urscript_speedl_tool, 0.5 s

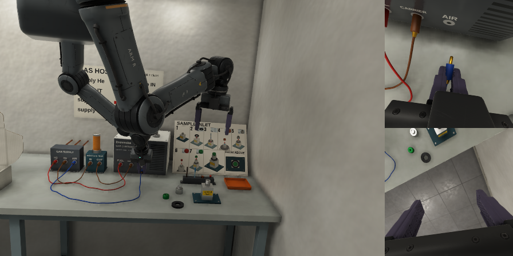R 85 203 941, -2 100 8, 98 4 -19, 94. L -206 511 1282, -1 91 41, 100 0 3, 13. Base. Camera 1373, 2 21 98, 100 -8 0

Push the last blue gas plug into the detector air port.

speedl(in_tool([0.000, 0.000, 0.000, 0.00, 0.00, 0.00]), a=5) # right
rq_move(0) # right
speedl(in_tool([0.075, -0.025, 0.038, -0.01, 0.00, 0.02]), a=5) # left
rq_move(254) # left
set_base([0.000, 0.000, 0.000])
